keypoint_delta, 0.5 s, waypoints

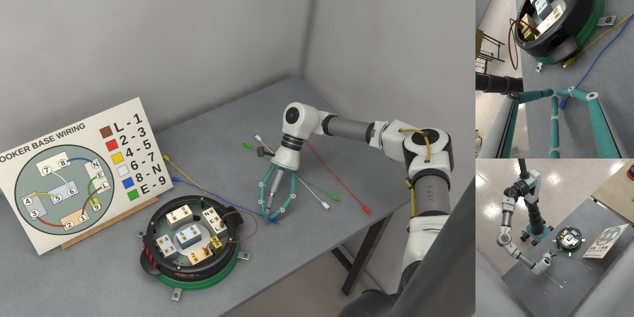R 102 1084 701, -29 73 -61, 27 68 68, 7, tips 0 -10 200, 8 5 200, -9 5 199. Base. Camera 1127, 1 77 64, 100 -1 0

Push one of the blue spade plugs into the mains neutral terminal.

R446492501618523510586521522t500500500i500500500m500500500 B500500500
